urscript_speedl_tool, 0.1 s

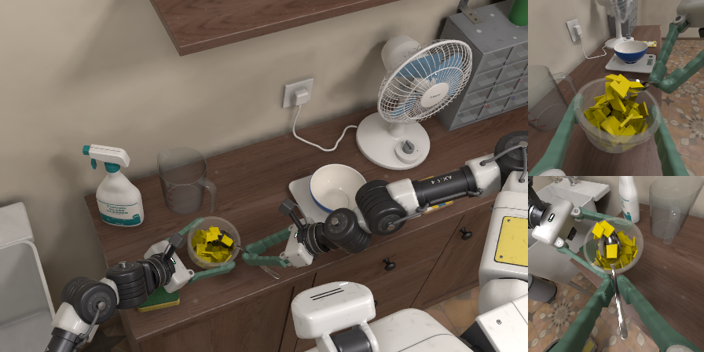R 54 1210 694, -74 66 14, 28 11 95, 6. L -33 1229 726, 64 43 64, 60 24 -76, 107. Camera 1349, 5 80 60, 100 -7 0

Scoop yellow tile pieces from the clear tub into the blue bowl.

speedl(in_tool([0.009, -0.014, -0.025, -0.47, -0.52, -0.14]), a=5) # right
rq_move(255) # right
speedl(in_tool([-0.024, -0.001, 0.010, -0.03, 0.06, -0.09]), a=5) # left
rq_move(43) # left
